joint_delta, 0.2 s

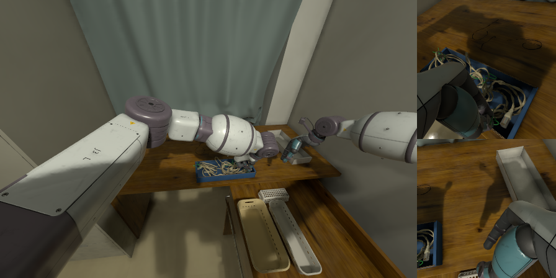R joints 117 66 -116 91 -80 52 -126, 717 -405 237, -26 52 -82, 83 -31 -46, 13, tips 21 34 153, 23 81 155, 8 54 93. L joints 108 -1 -112 81 -108 83 -25, 707 -209 171, 8 -31 -95, -45 -86 24, 0, tips 19 -47 153, 26 -59 153, 9 -56 78. Torso joints 520. Base. Head 0 36. Camera 173 -1 751, 81 0 -58, 0 -100 0

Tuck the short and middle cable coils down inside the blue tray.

R499499500499501500499501t500500500i500501500m500500500 L445488578430531595570501t505472489i505526487m500500500 B500500500
